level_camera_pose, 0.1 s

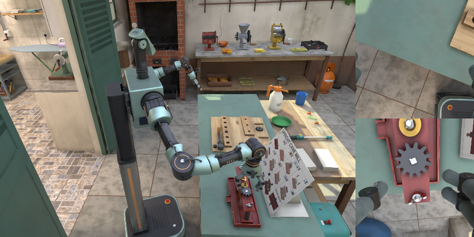R 305 905 806, 0 100 0, 99 -1 -11, 64, tips 0 -41 146, 12 40 147, -12 40 147. L 133 847 1842, 42 90 11, 26 0 -96, 126, tips 0 75 145, 12 -74 147, -12 -74 147. Base. Camera 1100, -2 53 85, 100 4 0
R576726452500600500599499489064t500500500i500500500m500500500 L533712710542590511526500404126t500500500i500500500m500500500 B500500500

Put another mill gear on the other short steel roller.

R576726449499600500600501500065m500501500
